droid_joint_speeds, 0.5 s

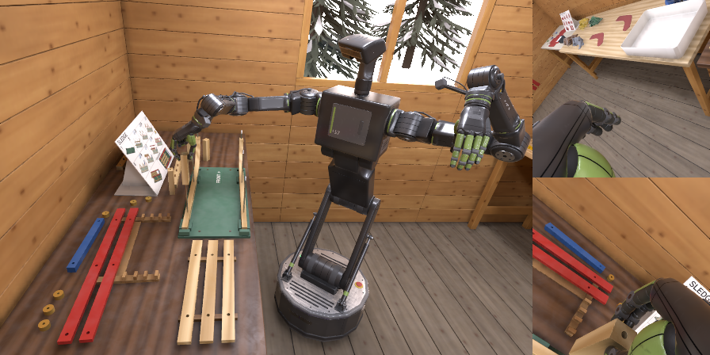R joints 80 53 -64 80 45 -94 67, 589 -433 294, -1 -1 -100, 65 -76 0, 19, tips 15 30 124, 23 64 125, 6 64 125, -10 43 56, -22 42 50. L joints 119 82 -68 114 89 -106 39, 360 400 489, 1 0 -100, -99 -17 -1, 96, tips 15 12 123, 21 -106 124, 4 -106 125, -13 -107 122, -28 -104 102. Torso joints 465. Base. Camera 1340 408 831, -74 -47 -48, -56 82 7

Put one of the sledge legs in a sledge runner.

[-0.24, 0.02, -0.03, 0.03, -0.10, 0.21, 0.14, 0.95, 0.000, 0.000, 0.000, 0.000, 0.000, 0.000, 0.000, 0.000, 0.000, 0.000, 0.000, 0.000, 0.000, 0.000, 0.000, 0.00, 0.00, 0.00, 0.00, 0.00, 0.00, 0.00, 0.00, 0.000, 0.000, 0.000, 0.000, 0.000, 0.000, 0.000, 0.000, 0.000, 0.000, 0.000, 0.000, 0.000, 0.000, 0.000, 0.000, 0.000, 0.000, 0.000]
